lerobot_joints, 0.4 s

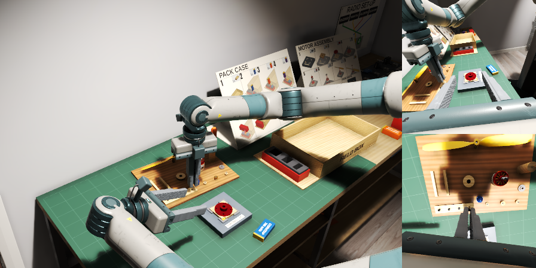R joints 58 27 -60 85 -120 100 98, 662 -179 50, -1 0 -100, -76 -65 0, 6. L joints 49 10 -32 59 -80 104 -85, 610 -9 137, -49 -79 -37, -85 53 0, 70. Torso joints 748. Base. Camera 392 681 835, 23 -80 -56, -95 -31 5
{"right_j1.pos": 58.0, "right_j2.pos": 26.9, "right_j3.pos": -59.8, "right_j4.pos": 85.2, "right_j5.pos": -119.5, "right_j6.pos": 100.3, "right_j7.pos": 97.8, "right_grip.pos": 4, "left_j1.pos": 49.4, "left_j2.pos": 10.2, "left_j3.pos": -31.7, "left_j4.pos": 58.8, "left_j5.pos": -80.1, "left_j6.pos": 103.7, "left_j7.pos": -84.9, "left_grip.pos": 54, "t1.pos": 748.0, "forward.pos": 0.0, "left.pos": 0.0, "turn_left.pos": 0.0}

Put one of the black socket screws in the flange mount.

{"right_j1.pos": 58.4, "right_j2.pos": 26.9, "right_j3.pos": -59.7, "right_j4.pos": 85.4, "right_j5.pos": -119.1, "right_j6.pos": 100.9, "right_j7.pos": 97.9, "right_grip.pos": 4, "left_j1.pos": 49.4, "left_j2.pos": 10.2, "left_j3.pos": -31.7, "left_j4.pos": 58.7, "left_j5.pos": -80.1, "left_j6.pos": 103.7, "left_j7.pos": -84.9, "left_grip.pos": 54, "t1.pos": 748.0, "forward.pos": 0.0, "left.pos": 0.0, "turn_left.pos": 0.0}
